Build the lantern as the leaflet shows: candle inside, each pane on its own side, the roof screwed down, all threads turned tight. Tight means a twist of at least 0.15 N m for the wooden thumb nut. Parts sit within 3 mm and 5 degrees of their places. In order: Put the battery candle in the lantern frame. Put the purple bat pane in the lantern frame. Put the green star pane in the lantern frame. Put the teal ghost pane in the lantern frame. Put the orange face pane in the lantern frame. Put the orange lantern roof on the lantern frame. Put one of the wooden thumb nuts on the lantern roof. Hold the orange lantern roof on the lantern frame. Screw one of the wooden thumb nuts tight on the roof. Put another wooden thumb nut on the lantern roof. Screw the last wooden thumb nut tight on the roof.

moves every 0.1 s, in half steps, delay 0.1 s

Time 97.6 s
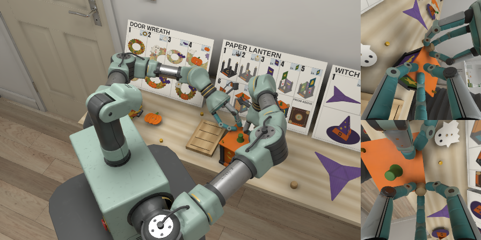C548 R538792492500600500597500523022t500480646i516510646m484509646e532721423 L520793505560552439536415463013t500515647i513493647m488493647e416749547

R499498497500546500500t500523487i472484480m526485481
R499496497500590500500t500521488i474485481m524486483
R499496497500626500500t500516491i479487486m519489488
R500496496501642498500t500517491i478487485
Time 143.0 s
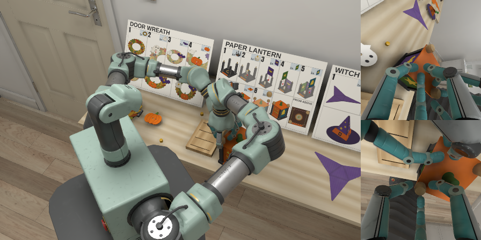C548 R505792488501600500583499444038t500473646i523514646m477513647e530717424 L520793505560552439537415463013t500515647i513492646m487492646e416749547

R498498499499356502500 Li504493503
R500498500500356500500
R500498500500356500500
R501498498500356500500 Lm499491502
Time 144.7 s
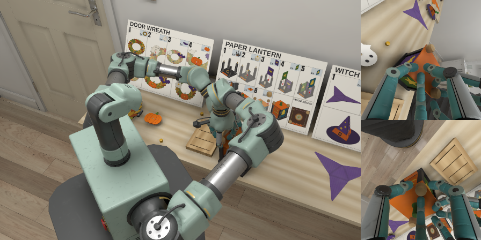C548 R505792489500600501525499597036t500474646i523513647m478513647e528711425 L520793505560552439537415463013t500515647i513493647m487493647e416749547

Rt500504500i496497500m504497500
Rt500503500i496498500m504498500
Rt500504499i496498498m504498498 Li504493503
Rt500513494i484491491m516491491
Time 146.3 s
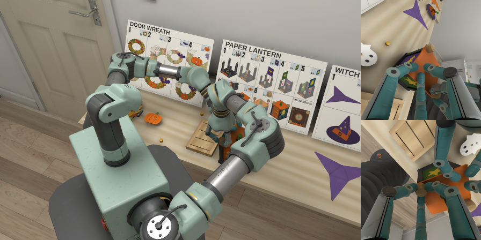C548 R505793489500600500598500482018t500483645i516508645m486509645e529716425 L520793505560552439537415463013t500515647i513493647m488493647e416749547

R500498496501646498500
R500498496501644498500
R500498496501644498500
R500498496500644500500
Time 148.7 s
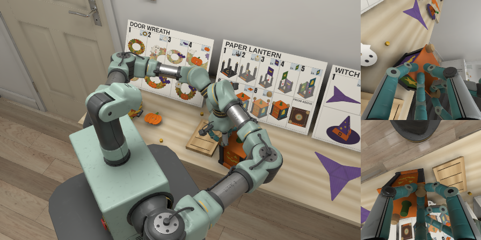C548 R505793489501600500483500599018t500483645i514509645m485508645e530742423 L520793505560552439537415463013t500515647i513493647m488492647e416749547

hold
R499496497t500517491i480487487m521487487 Lm499491501
R499494497t500506498i493495497m508495497
R499492497t500499500i501500500m499500500
R499490497500492500500t500498500i502501500m499501500
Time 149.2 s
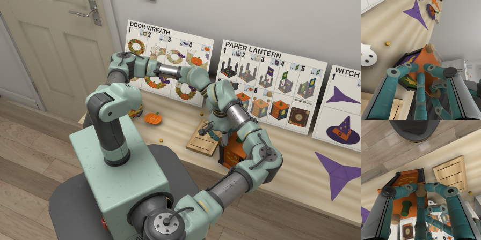C548 R505793489501600500484500599020t500482646i515509646m484509646e530742423 L520793505560552439537415463013t500515647i512493647m487492646e416749547

R499492497500456500500t500497499i502501499m498501499 Li504493502m499492502
R499494497500414500500t500497499i503502499m498502499
R499496497500380500500t500494500i505503500m495503500
R499498497500364500500t500495501i505503501m495503501
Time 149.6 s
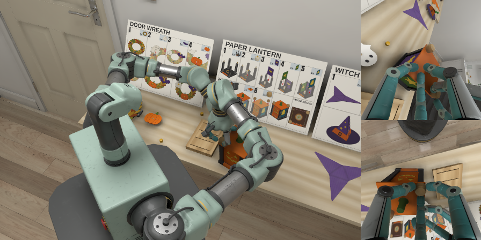C548 R505792489500600500459500591027t500478645i518511645m481511645e530740423 L520793505560552439537415463013t500515647i513493647m488493646e416749547

R499498497499358502500
R499498497500358500500i502501501
R500498496500356500500
R500496496500356500500e502470501
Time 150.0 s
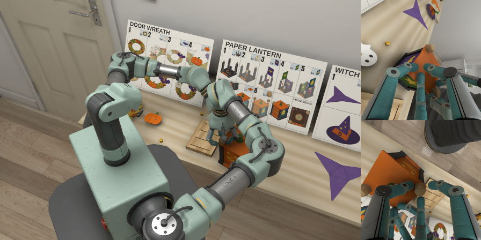C548 R505792489500600500407500537037t500474646i522513646m477513646e531734423 L520793505560552439537415463013t500515647i513493647m488493646e416749547

R500498496500356500500
R500498496500356500500
R501498498500356500500
R501496498500356500500
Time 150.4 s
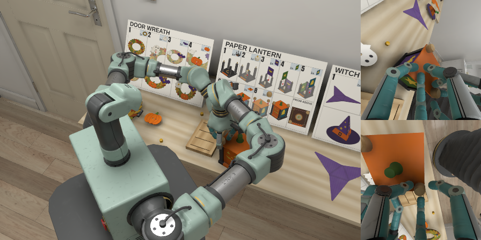C548 R505792488500600500408500461037t500474646i523514646m477513646e532729423 L520793505560552439537415463013t500515647i513493647m488493646e416749547

R501498498500356500500
R502498496500356500500
R502498496500356500500
R502498496500356500500e497482503
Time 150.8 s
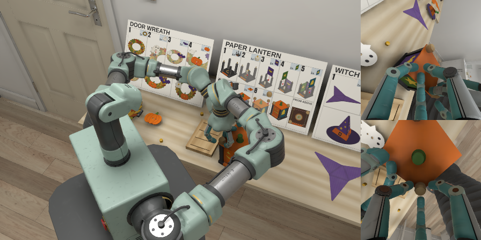C548 R505792488500600500462500408037t500474646i523514646m477513646e531723424 L520793505560552439537415463013t500515647i513493647m488493646e416749547

R501496498500356500500
R501496498500356500500
R501498498500356500500
R501498498500354500500
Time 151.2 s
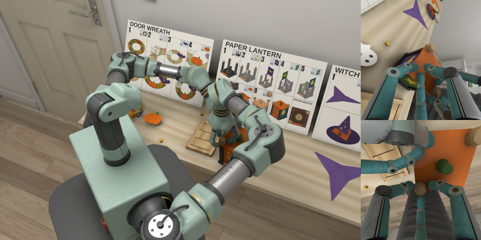C548 R505792488500600500538500407037t500474646i523514646m477513646e531720424 L520793505560552439537415463013t500515647i513493647m488493646e416749547

R501498498500354500500
R501498498500356500500
R500498500500356500500
R500498500500356500500
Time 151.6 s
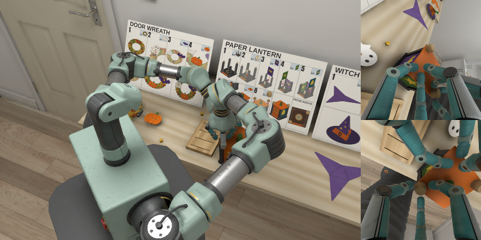C548 R505792488500600500592500461037t500474646i523514646m477513646e530716424 L520793505560552439537415463013t500515647i513493647m488493646e416749547

R498498499500356500500
R501498498500356500500e493492506 Lm498491503
R499498497500356500500
R499498497500356500500 Li503492502
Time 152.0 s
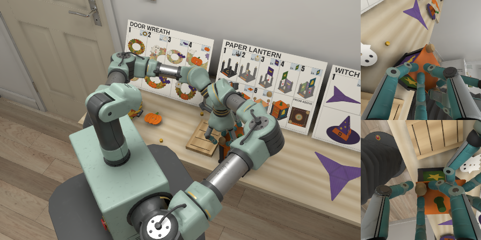C548 R505792489501600500593499537037t500474646i523514646m477513646e529713425 L520793505560552439537415463013t500515647i513493647m488493647e416749547

R498496499500354500500
R500496500500362500500
R499498497498398499500
hold
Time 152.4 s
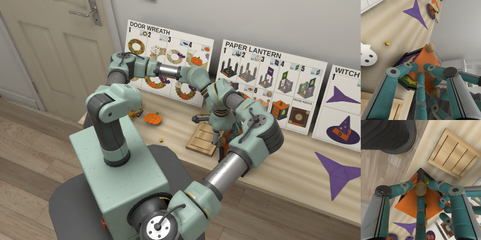C548 R505792489500600500535500594037t500474646i523514646m477513646e528711425 L520793505560552439537415463013t500515647i513493647m488493647e416749547

R499498497500476500500
Lm497491502
hold
hold
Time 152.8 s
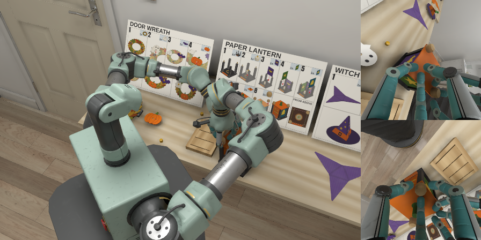C548 R505792489500600500525500597037t500474646i523514646m477513646e528711426 L520793505560552439537415463013t500515647i513493647m488493647e416749547

R499502497t500503500i497498500m503498500 Li502492502
R499504497500500500500t500511500i490494500m510494500
Rt500509500i493495500m508496500
Rt500507498i490494496m510494496
Rt500515491i480488487m521488486
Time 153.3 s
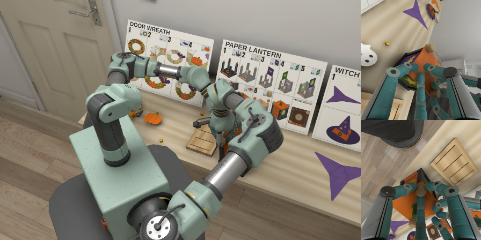C548 R505793489500600500525500597022t500481647i516510647m483510647e528711426 L520793505560552439537415463013t500515647i513493647m488493647e416749547

Rt500525484i469482476m532482475
Rt500526483i468482474m533481473
R501496498500506500500t500525484i469483475 Lm497491502
R501496498500544500500
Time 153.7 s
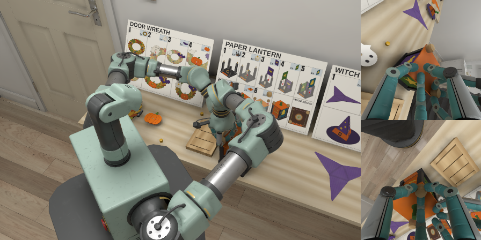C548 R505793489500600500525500597018t500483644i514508645m485509645e528712426 L520793505560552439537415463013t500515647i513493647m488493647e416749547

R502498496500588500500t500524485
R502498496500624500500e504518500
R502500496500640500500
R502500496500646500500
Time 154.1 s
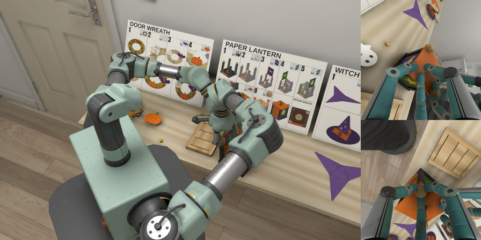C548 R505793489500600500557500582018t500483644i515507645m485509645e528712426 L520793505560552439537415463013t500515647i513493647m487493647e416749547

R502500496501648498500
R502500496501648498500i468485476m531480475
R500500496500648500500
R500500494500648500500e505522498 Li502493502
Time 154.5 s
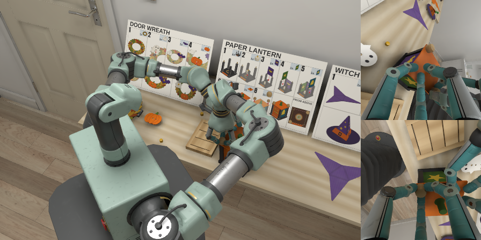C548 R505794489501600500600499508018t500483644i515507645m485509645e529715425 L520793505560552439537415463013t500515647i512493647m487493647e416749547

R500500494500650500500
R500500494500650500500 Li503493503
R498500495500650500500
R499500493500648500500e505530498
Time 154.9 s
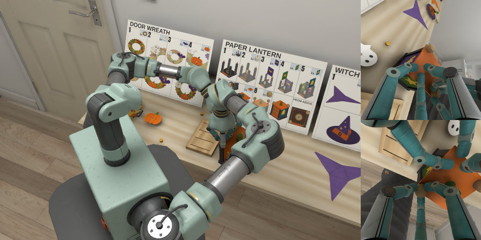C548 R505794489500600500581500441018t500483644i515507645m485509645e530718425 L520793505560552439537415463013t500515647i512493647m487493647e416749547

R498500495500648500500
R496500494500648500500i468486476m530479475
R496500494500650500500
R496500494500650500500
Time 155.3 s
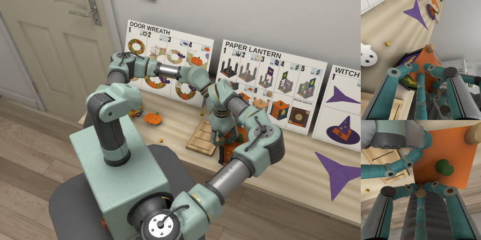C548 R505794489500600500504500400018t500483644i514508645m485508645e531722424 L520793505560552439537415463013t500515647i512493647m487493647e416749547

R495500496500648500500
R495500496500648500500 Li504492502m499491502
R494500498500648500500e497538503
R494500498500648500500
